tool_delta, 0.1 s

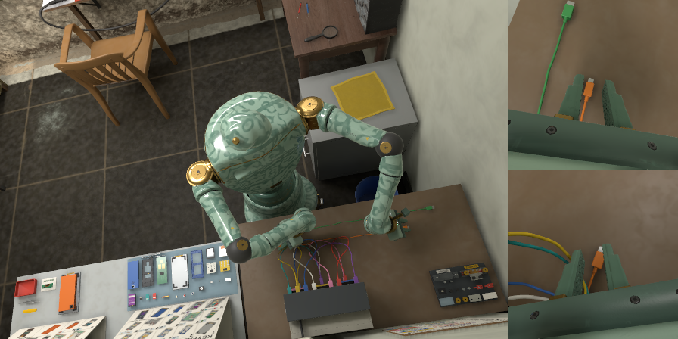R -180 1530 286, -57 77 -29, -47 -2 88, 25. L 332 1529 343, 63 77 11, 18 0 -98, 25. Base. Camera 1577, -17 91 38, 98 18 0

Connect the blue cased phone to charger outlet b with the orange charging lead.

R496501504501500500508 L500500500500500500500 B500500500
